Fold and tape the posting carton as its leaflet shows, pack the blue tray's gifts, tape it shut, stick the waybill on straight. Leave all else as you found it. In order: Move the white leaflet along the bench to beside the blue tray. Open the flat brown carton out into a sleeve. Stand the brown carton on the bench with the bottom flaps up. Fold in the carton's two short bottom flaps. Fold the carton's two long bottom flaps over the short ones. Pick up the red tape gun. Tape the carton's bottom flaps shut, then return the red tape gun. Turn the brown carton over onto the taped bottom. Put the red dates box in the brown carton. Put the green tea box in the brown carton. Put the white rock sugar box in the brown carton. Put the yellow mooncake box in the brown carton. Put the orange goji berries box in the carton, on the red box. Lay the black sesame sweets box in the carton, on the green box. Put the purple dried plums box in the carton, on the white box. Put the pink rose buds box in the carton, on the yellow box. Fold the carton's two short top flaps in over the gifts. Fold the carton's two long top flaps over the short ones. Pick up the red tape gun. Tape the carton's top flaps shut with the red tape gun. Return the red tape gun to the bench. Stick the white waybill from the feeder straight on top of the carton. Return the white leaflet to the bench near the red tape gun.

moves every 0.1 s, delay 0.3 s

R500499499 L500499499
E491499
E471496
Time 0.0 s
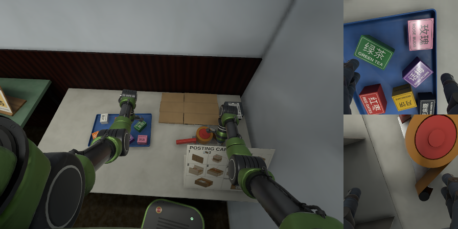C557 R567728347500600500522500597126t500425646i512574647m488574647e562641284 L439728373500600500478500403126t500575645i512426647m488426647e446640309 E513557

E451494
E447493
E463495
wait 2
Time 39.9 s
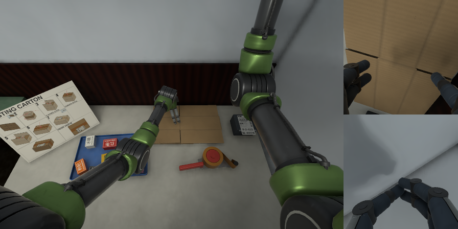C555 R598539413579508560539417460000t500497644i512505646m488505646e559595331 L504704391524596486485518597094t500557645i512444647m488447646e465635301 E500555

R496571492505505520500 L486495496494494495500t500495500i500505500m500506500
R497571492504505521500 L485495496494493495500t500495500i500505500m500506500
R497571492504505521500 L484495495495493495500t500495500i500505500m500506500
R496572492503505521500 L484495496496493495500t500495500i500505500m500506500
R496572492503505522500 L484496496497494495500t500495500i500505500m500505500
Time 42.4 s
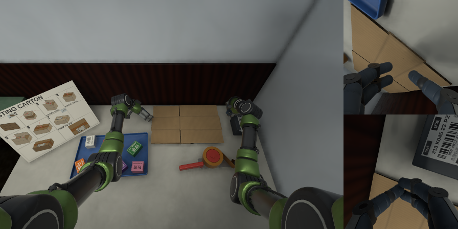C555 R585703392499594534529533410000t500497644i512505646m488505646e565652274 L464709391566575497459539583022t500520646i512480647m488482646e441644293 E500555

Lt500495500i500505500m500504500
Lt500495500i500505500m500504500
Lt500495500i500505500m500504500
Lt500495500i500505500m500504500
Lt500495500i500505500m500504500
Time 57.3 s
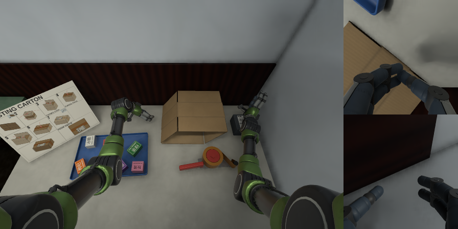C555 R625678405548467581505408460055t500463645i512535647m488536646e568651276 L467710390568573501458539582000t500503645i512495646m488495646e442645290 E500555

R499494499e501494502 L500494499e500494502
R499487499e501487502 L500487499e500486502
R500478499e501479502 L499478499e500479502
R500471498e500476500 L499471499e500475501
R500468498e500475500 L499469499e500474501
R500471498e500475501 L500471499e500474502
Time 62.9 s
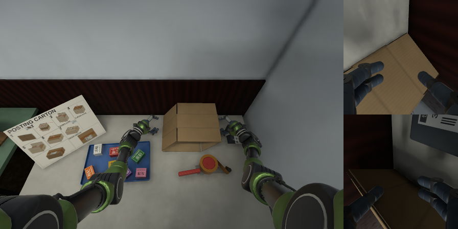C555 R580726387455565561512573432055t500463645i512535647m488536646e576647282 L475726388556560557512426567055t500537645i512465646m488465647e443652277 E500555

L500499500
R495499499
R486499499 L501499499
R478499499 L502499499
R473498499 L503499499
R472498499 L503498499
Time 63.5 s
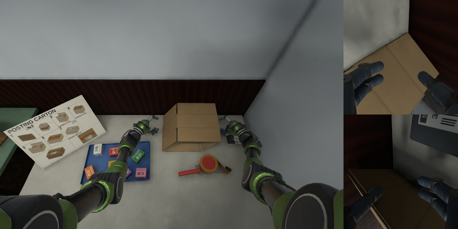C555 R579726387455565561512572432055t500463645i512535647m488536646e576647282 L475726388556560556512426567055t500537645i512465646m488465647e443651277 E500555

R472499498 L503498499
R473499499 L503499499
R473499499 L503499499
R473499499 L503499499
R474499498 L504499499
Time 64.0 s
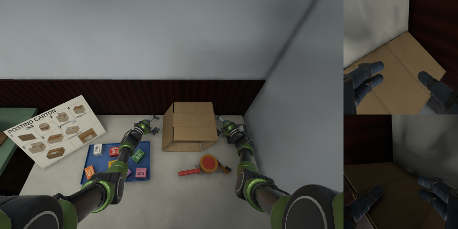C555 R567726387455565561512572432055t500463645i512535647m488536646e568651276 L476726388556560556512426567055t500537645i512465646m488465647e444652277 E500555

R477498499 L505499499
R481499499 L507499499
R486498499 L507499499
L507500499
Rt500501500
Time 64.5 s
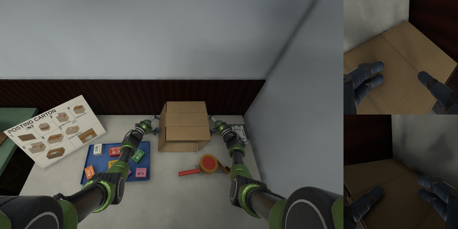C555 R557726387455565561512572432055t500463645i512535647m488536646e564653273 L478726389556560557512426567055t500537645i512465646m488465646e445652277 E500555

Lm500498501
hold
L503500499m500497501
Rt500502500
R496501499500500501500 L503500499500501500500
R496492499499500501500 L504492499m500496502
R496475498m500499501 L504474499499501500500
R495458497497499500500 L503458497497501499500
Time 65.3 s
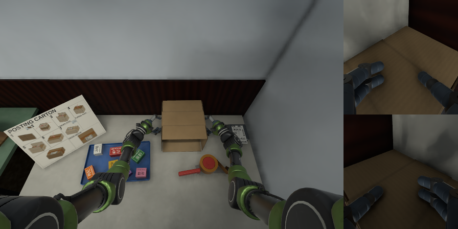C555 R555726388456565562512573432056t500463645i512535647m488536646e563653272 L479726389556561556513427567054t500536645i512465646m488466646e445652278 E500555

R494450493494499501500 L502449492494501499500t500502501
R491452487489499501500m500496500 L499451487490500499500t500504501m500501500
R489459481485499501500t500499501 L497457481485500499500
R486465476482499501500t500498501 L494465476482500499500t500505501m500502500
R483471469480499501500m500495500 L492471468481500499500t500505501m500502500
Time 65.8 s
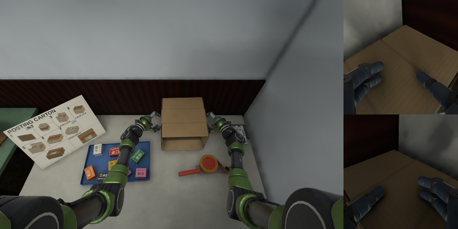C555 R554715386456567559512570429054t500465645i512535647m488538647e560655263 L479715388556563553514430570054t500534645i512465646m488462647e445655267 E500555

R481476462480500501500 L489475461480500500500t500505501m500502500
R480479456480500501500 L487478455481500500500t500505501m500502500
R478481452481499501500t500499500m500496499 L486481453481500500500t500505500m500502500
R478483451482499501500 L486484451482500499500t500505500m500502500
R478487451483499501500 L486486451482500499500
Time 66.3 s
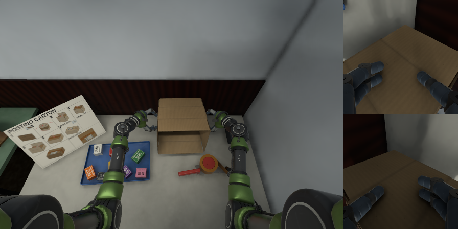C555 R550700375456580540511549414055t500464646i512535647m488536647e557657253 L474700376556575536514449585054t500535646i512465646m488463647e444657255 E500555

R478489451483499501500 L486489450483500499500
R478491451484499501500 L485491450484500499500
R478493450484499501500 L485493449485500499500
R478495449484499501500 L485494449485500499500t500502500
R478496449484499501500t500501499 L485496448485500499500
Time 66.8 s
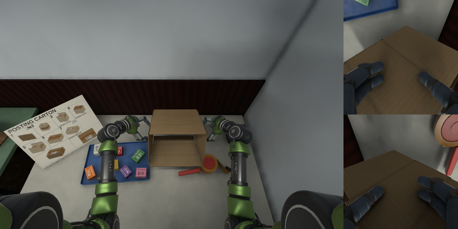C555 R541692352456588516511522403056t500463646i512535647m488535646e555658240 L466692353555582513513476596056t500538646i512465646m488465647e445658243 E500555

R478497450485500502500 L485497449485500499500m500499500
R478499450485500502500 L485499449485500499500t500501500
R478500450484500501500 L485501449484500500500
R478501449484500501500t500501500 L485502448484500500500
R478503450484500501500 L485503448484500500500
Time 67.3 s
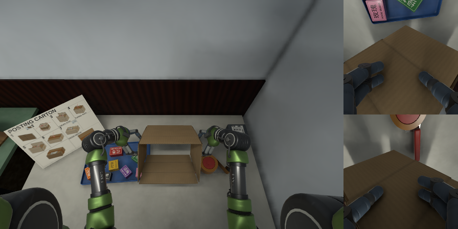C555 R533690330455589495511500401056t500463645i512535647m488536646e554657229 L457690331556583495513497599056t500538645i512465646m488465646e448657233 E500555

R478505450484500501500 L486505448483500499500
R479508450483500501500t500501501 L486508449482500499500t500501500m500500501
R479510450482500501500 L486510449482500499500
R479512451481500501500m500496501 L486513450481500500500t500501501
R479515452480500501500 L486515451480500500500
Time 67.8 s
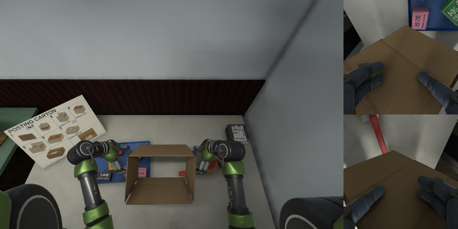C555 R524691308456586475511477403056t500463645i512535647m488536646e557655220 L449692309556579476513521597056t500537645i512465646m488464646e453656228 E500555

R480519455478500501500 L487519453478500500500
R481525460476500502500t500501500 L489526458475499500500
R484529469477500501500 L492530466476499500500
R488529480482501501500m500497500 L496529478482500499500m500501500
R492526490489502501500 L500526487489501499500t500498500
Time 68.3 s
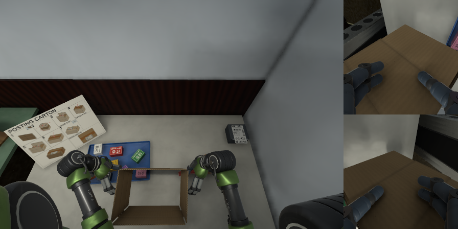C555 R517698287456575450512450414055t500463646i512535647m488535647e562653216 L441698287556569454513548587055t500537646i512465646m488464647e457656228 E500555

R494523496494502501500m500498499 L503524493494501499500t500498499i500501500m500501500
R496522498 L504523495t500495499i500504500m500504500
R497521498 L505522496498500500500t500494499i500505499m500507499
R497521499m500499499 L504522497t500495499m500506499
R497521499499500501500m500499500 L504522498t500497500i500501500
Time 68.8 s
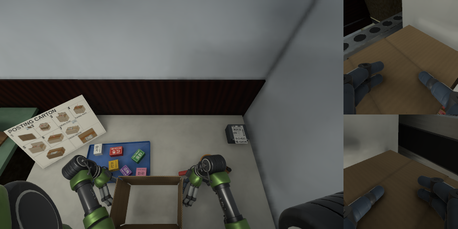C555 R514709279455563436512434426054t500464646i512535647m488534647e562654218 L438709280556558441513565575057t500538646i512465646m488463647e455656230 E500555

R497519500 L504520498i500498501m500504500
R497512500 L504513498t500500501
R499505500t500499500m500499500 L502506498t500501500i500498500m500503500
R504501499 L497502498500499500500i500498500
R510500498 L492500497m500502500
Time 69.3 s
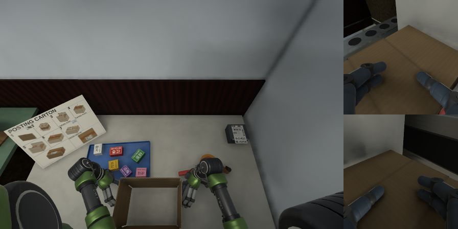C555 R514718279455562435512432427054t500464645i512535647m488535646e561655221 L438718280556557439513566574051t500534645i512468646m488463646e454657232 E500555

R514500499t500499500m500501500 L487499498500499501500t500502500i500498500m500500501
R514500499 L487499499m500499500
R509500500 L491500499
hold
hold
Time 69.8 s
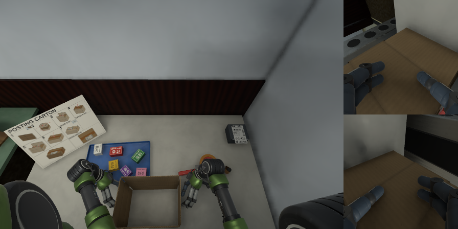C555 R516719279455561435513432427054t500464645i512535647m488534646e560655220 L436720279556557440512566574053t500535645i512466646m488465646e453657233 E500555

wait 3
L500500500
R501500500
L501500500
L501500500
hold
hold
R504495503499499502500t500505500i500495500m500495500 L495491511501498499500t500496500i500505500m500505500
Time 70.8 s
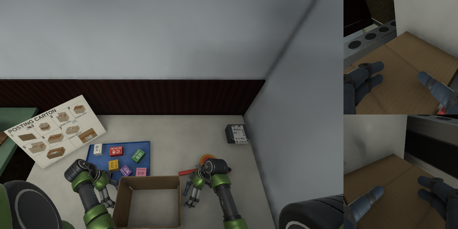C555 R519720279455561435513432427055t500463645i512535647m488535646e559655220 L434720279556557440512567574054t500536645i512465646m488464646e453657234 E500555

R509490508499497504500 L489482523502495498500
R514483515500495506500t500505500i500495500 L484472538504492497500t500495500i500505500
R515477521501494508500t500505500i500495500m500496500 L483466547506491496500t500496500i500505500m500505500
R514471528505494510500t500505500i500495500m500496500 L486464554509489494500t500496500i500505500m500505500
R511466533510495512500t500505500i500495500m500496500 L493464557512488493500t500496500i500505500
R504459536515497514500t500505500i500495500m500496500 L506467557515484492500t500496500i500505500m500505500
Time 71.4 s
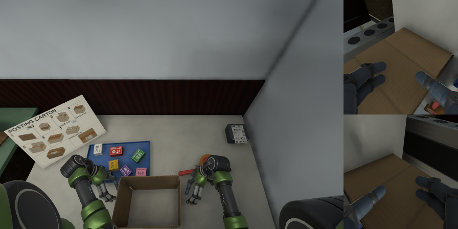C555 R521717282454559433517433428046t500468645i512531647m488531646e557655222 L431715287560557444509565576047t500532645i512469646m488468646e449658239 E500555

R498452536519498515500t500505500i500495500m500496500 L518469555518481491500t500496500i500505500m500505500
R494446531521499516500t500505500i500495500m500496500 L528468550520477491500t500496500i500505500
R493443524521500517500t500505500i500495500m500496500 L534466547521475490500t500496500i500505500m500504500
R493442518521500519500t500505500i500495500m500496500 L536464545522475489500t500496500i500505500m500504500
R494444516520499520500t500505500i500495500m500496500 L535465543523477488500t500496500i500505500m500504500
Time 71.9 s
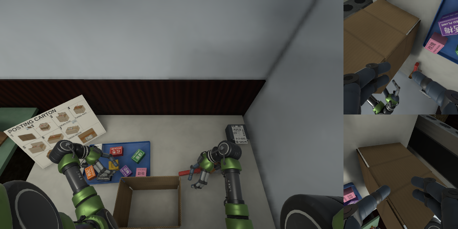C555 R524698298446561442535454418031t500476645i512523647m488525646e554657230 L431699315577558474496546589032t500526645i512477646m488476646e444658245 E500555

R494454516517499520500t500505500i500495500m500496500 L529475538521481490500t500496500i500505500m500504500
R494466517514499519500t500505500i500495500m500496500 L523486532517486492500t500496500i500505500m500504500
R496480512508499513500t500505500i500495500m500496500 L513495520511491495500t500496500i500505500m500504500
Rt500505500i500495500m500496500 L506500509t500496500i500505500m500504500
R499497501501500502500t500505500i500495500m500496500 Lt500496500i500505500m500504500
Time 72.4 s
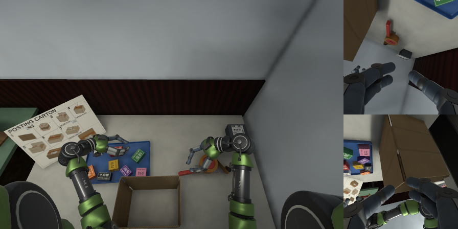C555 R521674308429559460544492410017t500483645i512516647m488519646e553657232 L446684336586547518470519594020t500520645i512484647m488481646e450657237 E500555

Rt500505500i500495500m500496500 Lt500496500i500505500m500504500
Rt500505500i500494500m500496501 Lt500496500i500505500m500504500
Rt500505500i500494500m500496501 Lt500496500i500505500m500504500
Rm500495500 Lt500496500i500504500m500504500
Rm500494500 Lt500496500m500505500
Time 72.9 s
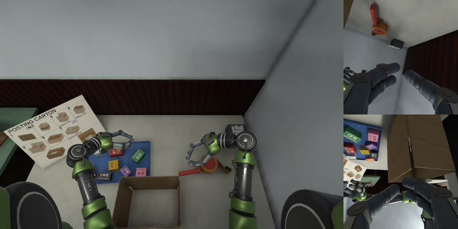C555 R520671311425554463545500410005t500490646i512510647m488514646e553657232 L448684340587543526465513593009t500514645i512491647m488487646e450657235 E500555

Rm500494500 Lt500496500m500505500 B498502500
Rt500505498i500495498m500496499 Lt500496500m500505500 B491508500
Rt500508496i500493497m500495497 Lt500499499i500502499m500501499 B481517500
Rt500510495i500492496m500494496 Lt500492496i500507497m500506497 B472526500
Rt500508496m500495497 Lt500485492i500513493m500511494 B464533500
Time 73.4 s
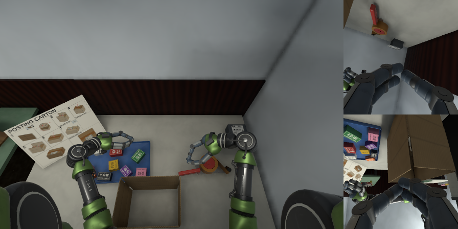C555 R520671311425554463544500410000t500494646i512505647m488507647e553657232 L448684340586543526465513593000t500509645i512496647m488493647e450657235 E500555

Rt500505498i500495498m500497499 Lt500481489i500516491m500515492 B458538500
Rt500501500i500498499m500501500 Lt500488494i500511495m500509496 B455541500
Lt500496498i500505498m500504499 B454542500
Ri500498499 Lt500503501i500499500m500498501 B455541500
Lt500503501i500499500m500498501 B459537500
